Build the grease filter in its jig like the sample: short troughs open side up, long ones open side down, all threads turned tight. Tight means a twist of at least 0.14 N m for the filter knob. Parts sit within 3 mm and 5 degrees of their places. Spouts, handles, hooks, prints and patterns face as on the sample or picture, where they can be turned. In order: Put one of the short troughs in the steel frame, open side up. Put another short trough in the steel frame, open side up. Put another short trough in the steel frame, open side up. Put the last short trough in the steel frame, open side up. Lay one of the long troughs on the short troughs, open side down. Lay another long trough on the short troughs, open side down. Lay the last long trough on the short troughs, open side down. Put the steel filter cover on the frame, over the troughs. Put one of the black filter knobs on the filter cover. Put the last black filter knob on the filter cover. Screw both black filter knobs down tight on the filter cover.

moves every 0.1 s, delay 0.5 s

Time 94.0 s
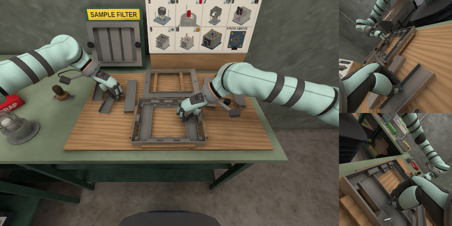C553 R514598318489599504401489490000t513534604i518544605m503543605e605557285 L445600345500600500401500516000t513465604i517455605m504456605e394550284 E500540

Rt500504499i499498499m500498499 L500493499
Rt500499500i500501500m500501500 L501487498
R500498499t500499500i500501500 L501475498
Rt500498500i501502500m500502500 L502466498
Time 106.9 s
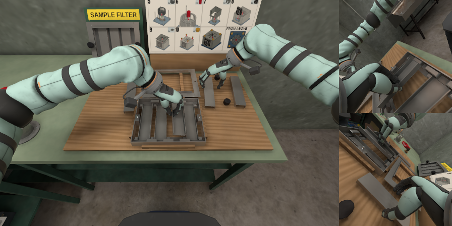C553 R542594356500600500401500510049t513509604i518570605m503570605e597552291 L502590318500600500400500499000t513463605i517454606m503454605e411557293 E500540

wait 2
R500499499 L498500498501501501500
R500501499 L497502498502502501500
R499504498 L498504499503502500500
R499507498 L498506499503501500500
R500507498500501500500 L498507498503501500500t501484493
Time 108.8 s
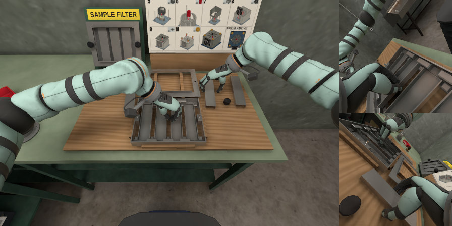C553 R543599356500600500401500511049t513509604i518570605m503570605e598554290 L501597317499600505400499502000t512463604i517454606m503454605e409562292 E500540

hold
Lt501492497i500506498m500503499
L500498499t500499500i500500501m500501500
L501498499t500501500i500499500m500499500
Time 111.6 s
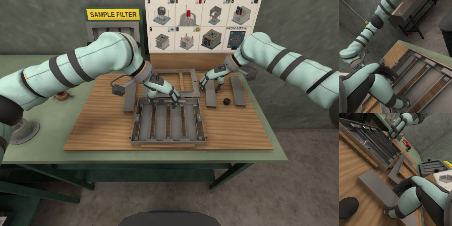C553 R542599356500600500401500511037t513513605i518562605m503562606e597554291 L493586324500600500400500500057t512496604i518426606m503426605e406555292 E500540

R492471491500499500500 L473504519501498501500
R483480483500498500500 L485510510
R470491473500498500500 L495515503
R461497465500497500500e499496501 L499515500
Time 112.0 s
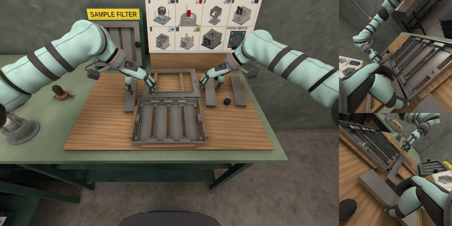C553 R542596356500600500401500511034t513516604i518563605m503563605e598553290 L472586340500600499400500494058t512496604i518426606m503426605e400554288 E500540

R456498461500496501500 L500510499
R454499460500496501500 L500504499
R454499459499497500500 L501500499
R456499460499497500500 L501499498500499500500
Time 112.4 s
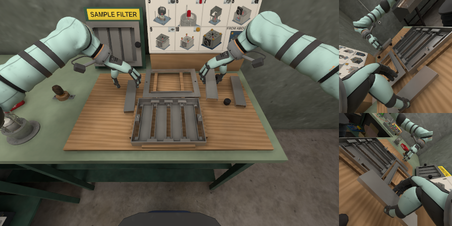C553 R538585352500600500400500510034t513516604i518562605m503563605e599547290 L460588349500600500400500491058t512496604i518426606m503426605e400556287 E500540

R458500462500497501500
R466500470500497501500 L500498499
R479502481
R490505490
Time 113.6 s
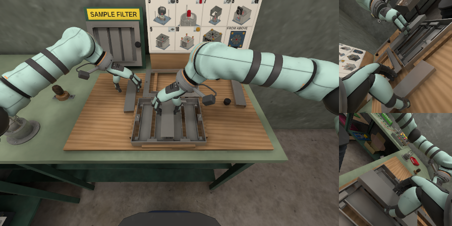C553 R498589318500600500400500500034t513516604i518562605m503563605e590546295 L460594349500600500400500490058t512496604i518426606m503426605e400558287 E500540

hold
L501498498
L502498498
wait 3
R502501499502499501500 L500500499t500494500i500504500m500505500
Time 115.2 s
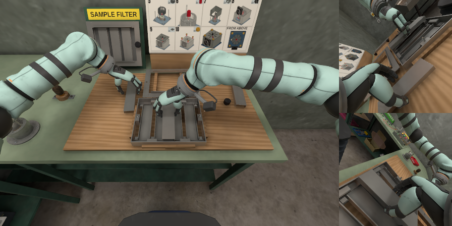C553 R499591318499600507400499499034t513516604i518562605m503563605e592548294 L460597349500600500400500491047t512490604i518430606m503431605e400561287 E500540

R500502500 Lt500496499i500502499m501502499
R500500499 Lt501489499i500505499m501503499
Lt501481497i499508498m500506499
Li499510498
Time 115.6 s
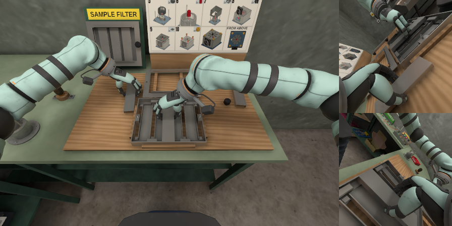C553 R499595317499600503400499499034t513516604i518562605m503563605e591550294 L460599349500600500400500491037t512486605i518436606m503437606e400561287 E500540

Lt501482496i499511497m500508498
hold
Rt502512498i499491498m501495499
Rt500504500i500497500m500498500 L501494499i500511498
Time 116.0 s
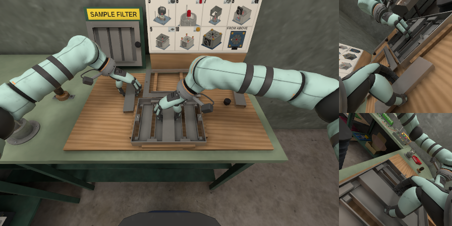C553 R499597318499600498400499499034t513516604i518562605m503563605e590552295 L460599349500600500400500491035t513486604i518438605m504438605e400561287 E500540

Rt500499500i500501500m500501500 L501487499
Ri500502500 L500476499
R501498499t500499500i500502500m500502500 L500467499
R501496499t500498500i500502500m500503500 L501470498
R500493499t500494500i500505500m500506500 L500479498
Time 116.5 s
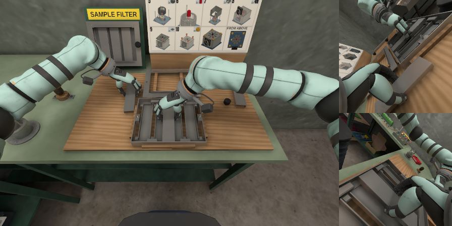C553 R499597318499600498400499499034t513516604i518562605m503563605e590552295 L460599349500600500400500491034t512485605i517439605m503438605e400561287 E500540

R500484498t500490500i500510500m500509500e498489501 L500489499
R501475499t500492500m500508500
R506475502 L502498498
R514481506500501500500 L505498495
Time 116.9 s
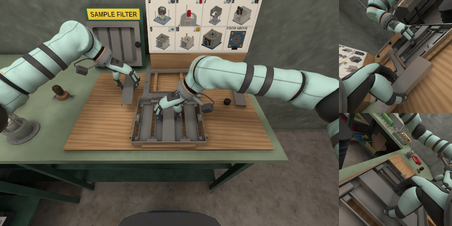C553 R499597318499600498400499499038t513514605i518565605m503565605e591552295 L460588349500600500400500491034t513485605i518439605m503438605e400557287 E500540

R526489513500502500500 L516498489500501500500
R539495519500502500500 L527498483e504499503
R547498523500503500500 L539498476500502500500e507499505
R551499526501503500500 L547498471
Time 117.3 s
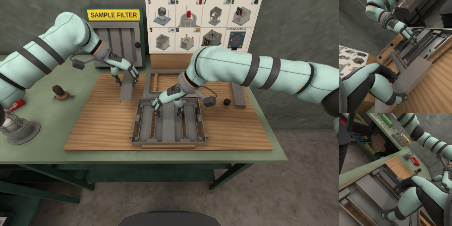C553 R500590318499600498400499499056t513505605i518574605m503573605e591547295 L461585350500600500400500491034t513485605i518439605m503438605e401554288 E500540

R552499527501503499500 L550498469500502500500
R551499526500503499500 L550499468500503499500
R550499526500503499500 L550499468
R550498527501503499500 L549498468500502499500
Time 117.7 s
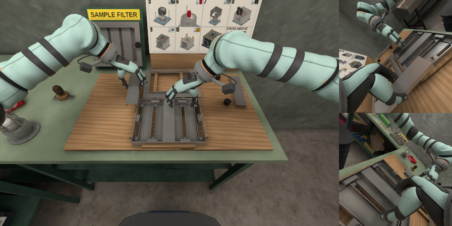C553 R513585325499600498400499502058t513504605i518575605m503575605e598545291 L469585344500600500400500492034t513485605i518439605m503438605e401554288 E500540

R551498527501503499500 L544498471500503499500
R550499526501503499500e499499500 L538499475
R547499525501503499500e495499504 L526502482
R542499522501503499500e492501506 L513503490500501499500
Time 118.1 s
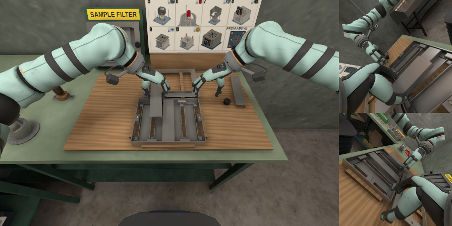C553 R536586338499600498400499507058t513504605i518575605m503575605e606546285 L491585331500600500400500496034t513485605i518439605m503438605e407554292 E500540

R531503516e490503509 L504506495
R519507510 L500508498
R508513505 L499505499500500500500
R501515501
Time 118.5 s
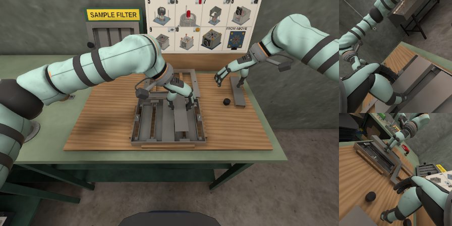C553 R558586351499600499401499511058t513504605i518575605m503575605e608547283 L510586319500600500400500499034t513485605i518439605m503438605e417553297 E500540

R499512499
R499506498
R499501498
hold
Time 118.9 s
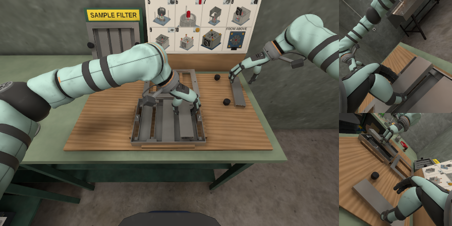C553 R571589357499600500401499513058t513504605i518575605m503575605e606548285 L512589318500600500400500499034t513485605i518439605m503438605e420556297 E500540

R498499499500501500500
hold
R499498498
hold
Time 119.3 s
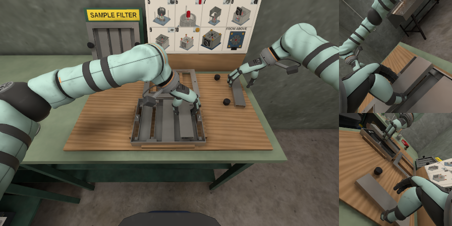C553 R571594358500600500401500513058t513504605i518575605m503575605e605551285 L512589318500600500400500499034t513485605i518439605m503438605e420556297 E500540

hold
hold
R498498498 L498498499
hold
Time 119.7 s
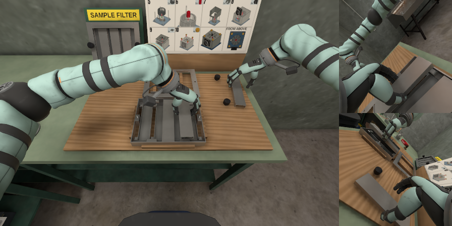C553 R571594358500600500401500514058t513504605i518575605m503575605e606551285 L512589318500600500400500499034t513485605i518439605m503438605e420556297 E500540

L498499499
hold
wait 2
R498500499t500505500i500495500m500495500 L499501499503501500500
R498503498 L499504499506502500500
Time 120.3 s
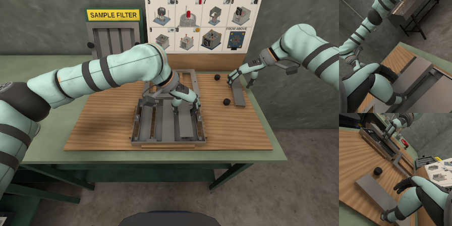C553 R571594358500600500401500514058t513504605i518575605m503575605e606551285 L512589318500600500400500499034t513485605i518439605m503438605e420556297 E500540

R499507498i500495500m500495500 L499505498506501500500
R499510498t500504500i500495500m500495500 L499505497506500500500
R499508498t500504500i500495500m500495500 L499505496
R499504498t500504500i500495500m500495500 L499506496
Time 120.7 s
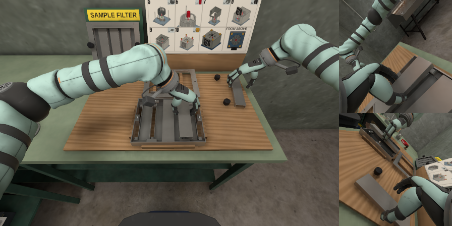C553 R571594358500600500401500514058t513504605i518574605m503574605e606551285 L512589318500600501400500500034t513485605i518439605m503438605e420556297 E500540

R499501499t500504500i500495500m500495500 L499507498497500500500
Rt500504500i500495500m500495500 L499508500495500500500
Rt500504500i500495500m500495500 L499506501494500500500
Rt499500500i500499500m500499500 L499504501494500500500
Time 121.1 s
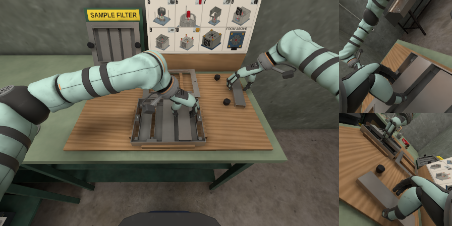C553 R571598357500600500401500514046t513510605i518568605m503568605e606553285 L512593318500600510400500501034t513485605i518439605m503438605e419558296 E500540

Rt500506499i500497499m500499499 L500502500
Rt501513498i500493499m500497499 L500500499
Rt501518497i499490498m500495499
Rt501516497m500494499
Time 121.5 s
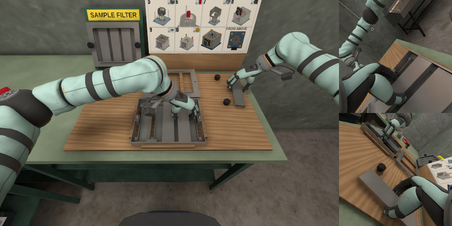C553 R571600357500600500401500514037t513513605i518562605m503563605e606554285 L512596318500600505400500501034t512485605i518439605m503438605e419560296 E500540

Rt501517496i499488497m501492498
hold
R499497498 Lt501487498i500508499m500506498
R499493498m500493498 Lt500496500i500503500m500502500
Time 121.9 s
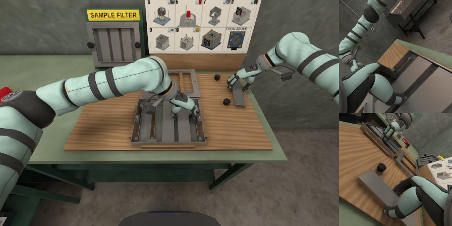C553 R571600358500600500401500514035t513514604i518562605m503562605e606554285 L512598318500600500400500501034t512485605i518439605m503438605e420561296 E500540

R499486499 Lt500501500i500499500m500499500
R499474499 Lt500501500i500499500
R499466498 L500499499t500501500i500498500m500498500
R498470498 L501498499t500502500i500498500m500497500
R499479499 L501497498t500505500i500495500m500494500
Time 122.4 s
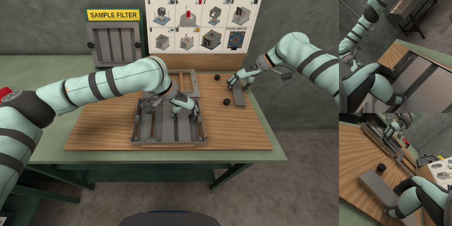C553 R571599357500600500401500514034t513515604i517561605m504561605e606554285 L512598318500600500400500501034t512485605i518439605m503438605e420561296 E500540

R500490499 L501492498
R499496498 L500485499
R499498498 L499477500t501500500
L498472501500498500500t500499500
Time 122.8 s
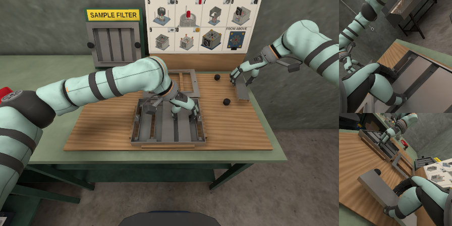C553 R571590357500600500401500514034t513515604i517561605m503561605e606549285 L512598318500600500400500501038t512487605i518437606m503437606e420561296 E500540

R496498497 L494478509500492499500
R490498495 L489488518500486498500t500499500
R478498489500499500500e502498498 L484495528500478497500
R464498483500498500500e503497497 L480498536501472496500
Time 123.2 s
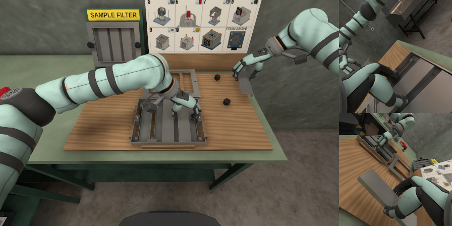C553 R571585357500600500401500514034t513515604i517561605m503561605e606547285 L513594318500600500400500501047t512491605i518432606m503431606e420559297 E500540

R453498478500497500500 L479499538502470496500
R447498475500497500500 L479499540502469496500
R444498473500498500500 L479498541503468496500
R443499473500497501500 L479498540503468496500
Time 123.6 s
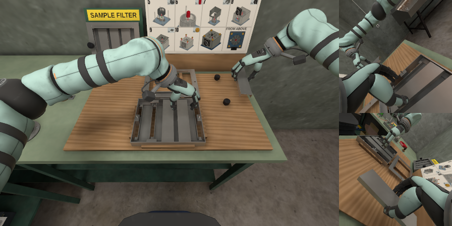C553 R569585357500600500401500514034t513515604i517561605m503561605e606547285 L510586323501600500401501489046t513491605i518432606m503431606e418553297 E500540

R444499473500497501500 L479499540504468497500m500501500
R443498473500497500500e481498514 L479499541504467498500
R443498474500497500500e477497516 L480499541504467498500
R443498474500497501500e473499517 L481499539505468499500
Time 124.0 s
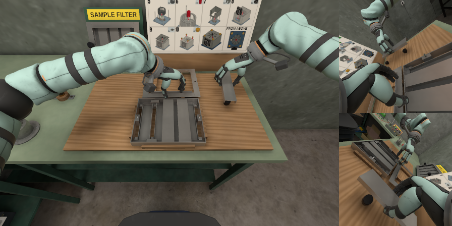C553 R550585348500600500401500510034t513515604i517561605m503561605e608546284 L502586340506600503416507446046t513490605i518432606m503431606e413552295 E500540

R444498473500497501500e470499517 L482499536505471500500
R445498473 L485499531504475500500
R448499475500498501500 L490500520503483500500
R454499478500497501500 L494501510502490500500
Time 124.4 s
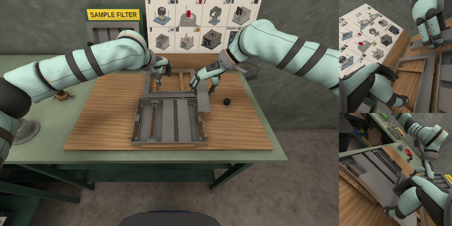C553 R525585336501600500400501506034t513515604i517561605m503561605e602545288 L493586359507599511452513413046t513490605i518432606m503431606e414551295 E500540

R467501484 L497503504
R481503490500499500500 L499504500
R492506495 L501503499
R498508498
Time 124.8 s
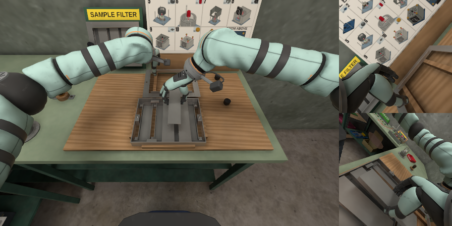C553 R501585325500600500400500503034t513515604i517561605m503561605e589543295 L485586375501598519494519402046t513490605i518432606m503432606e422550298 E500540

R501505499
hold
hold
hold
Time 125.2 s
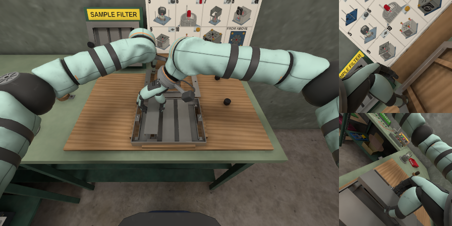C553 R486586318500600500400500500034t513515604i517561605m503561605e579543299 L483587379500598520502520402046t513490605i518432606m503432606e425551299 E500540

hold
hold
R501499499 L501498498
hold
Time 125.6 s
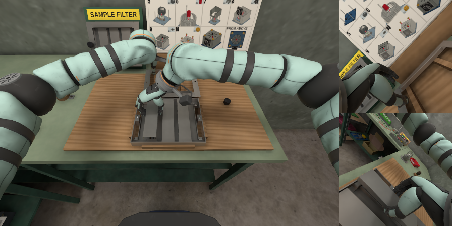C553 R485589318500600500400500499034t513515604i517561605m503561605e578545299 L483588379500598521502521402046t513490605i518432606m503432606e425552299 E500540

R501498499
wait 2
R501501499504500501500
R501504498507500502500
R501505497507500501500
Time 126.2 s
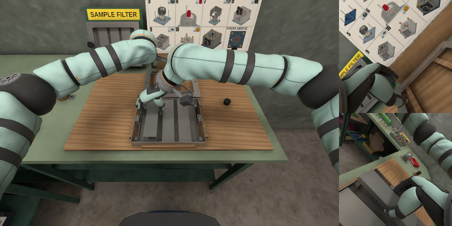C553 R486589318500600500400500499034t513515604i517561605m503561605e578545299 L484588379500598521502521402046t513490605i518432606m503432606e425552299 E500540

R500505496506499500500
R500505496
R500506497
R500507499498500500500
R500508500495500500500
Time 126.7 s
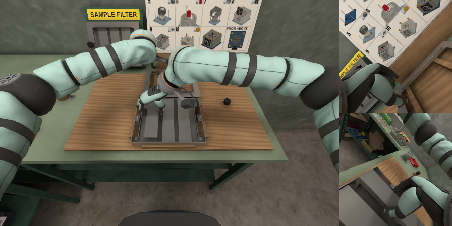C553 R486590318499600505400499499034t513515604i517561605m503561605e580546299 L484588379500598521502521402046t513490605i518432606m503432606e425552299 E500540

R500506500494500500500
R500504501494500500500
hold
R500500499
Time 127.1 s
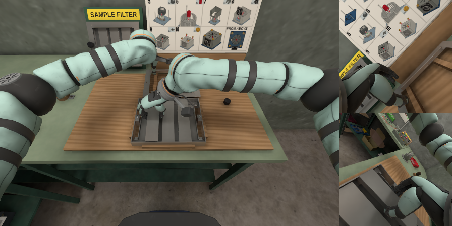C553 R486593317499599511400499498034t513515604i517561605m503561605e581548298 L484588379500598521502521402046t513490605i518432606m503432606e425552299 E500540

hold
hold
hold
Rt500509499i500494499m500496499
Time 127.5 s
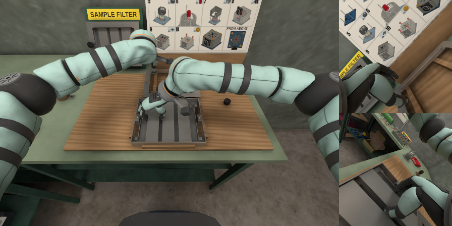C553 R486597318499600502400499499034t513515604i517561605m503561605e579551299 L484588379500598521502521402046t513490605i518432606m503432606e425552299 E500540

R500498499t499500500i500499500m500499500
Rt500499500i500501500m500501500
R499498499t500499500i500502500m500502500
R498499499t500498500i500502500m500502500
R498499499t500498500i500503500m500503500
Rt500496500i500505500m500506500
Rm500505500
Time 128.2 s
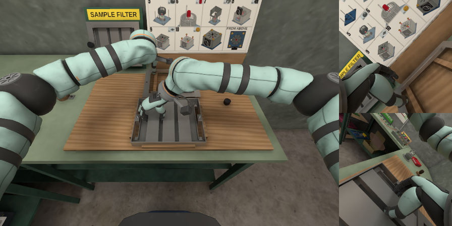C553 R486597318499600501400499499036t513514604i517562605m503562606e579551299 L484588379500598521502521402046t513490605i518432606m503432606e425552299 E500540

R500496499t500496500
R500493498
R500491498i500501500m500503500
R500489499m500501500
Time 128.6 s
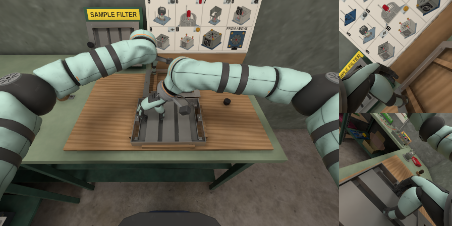C553 R485597318499600501400499499041t513511604i517564605m503565606e579551299 L483588379500598521502521402046t513490605i518432606m503432606e425552299 E500540

R500492499t499498500
R500496499t500501500
Rt500503500
hold
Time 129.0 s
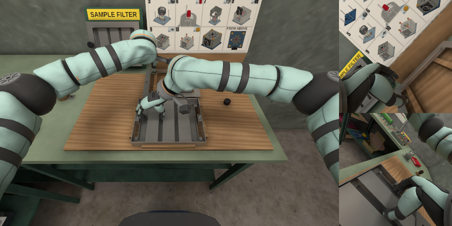C553 R485596317499600501400499499047t513509604i517568605m503568606e579550299 L484588379500598521502521402046t513490605i518432606m503432606e425552299 E500540

R500498499t500503500i500497500m500497500 Lt500497500i500503500m500503500
R500494499t500507500i500492500m500491500 Lt500492500i500508500m500509500
R501488499t500512500i500488500m500488500 Lt500488500i500512500m500513500
R501483498500502500500t500512500i500489500m500489500 Lt500488500i500508500m500508500
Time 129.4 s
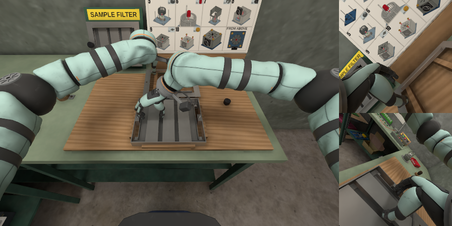C553 R485593318499600501400499499048t513508604i517568605m503569606e579549299 L483588379500598521502521402046t513490605i518432606m503432606e425552299 E500540

R503480498500504500500t500509500i500495500m500494500 Lt500495500i500507500m500506500
R508486499500511499500t500503500i500497500m500496500 Lt500496500
R514494499499519497500m500499500e512480495 Lt500497499i500504499m500503499
R521498499499527496500t500504499i500495499m500497499 Lt500498500i500501500m500501500
R525499499498533496500t500502500i500499500m500500499
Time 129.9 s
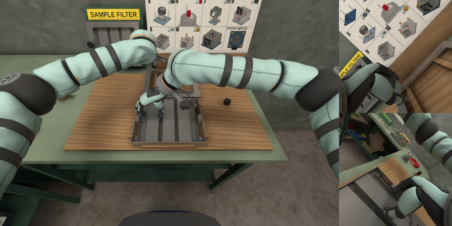C553 R485591318499600501400499499034t513515605i517561605m503562606e579547299 L484588379500598521502521402032t513484605i518439606m503439606e425552299 E500540

R527499500497536496500 Li500499500
R527498503497537496500m500501500
R527498512497537496500
R527499522496537496500
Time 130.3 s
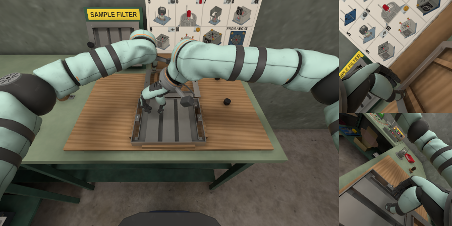C553 R489586318501600501401501516020t513522605i517555605m503555606e582540298 L484588379500598521502521402019t513477605i518446606m503445606e425552299 E500540

R527499533495537497500 L500499500
R527498542495536498500 L500500503
R524498545496532499500 L500502508
R519499544497526499500 L499504511
